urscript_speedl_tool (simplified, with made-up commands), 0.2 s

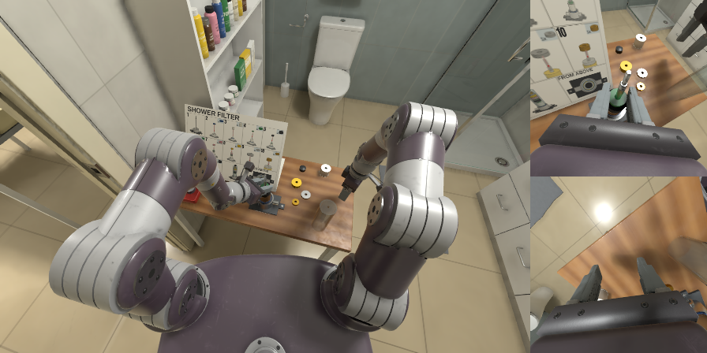R 318 724 419, 0 100 0, -64 0 -77, 64. L -1 672 413, 57 62 54, 68 0 -73, 31. Base. Head 0 56. Camera 815, 0 83 56, 100 0 0

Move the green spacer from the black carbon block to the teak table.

right: speedl(in_tool([0.000, 0.000, 0.000, 0.00, 0.00, 0.00]), a=5)
right: rq_move(82)
left: speedl(in_tool([0.075, -0.003, -0.062, 0.00, 0.00, 0.00]), a=5)
left: rq_move(255)
set_base([0.000, 0.000, 0.00])
set_head([0.00, 0.00])
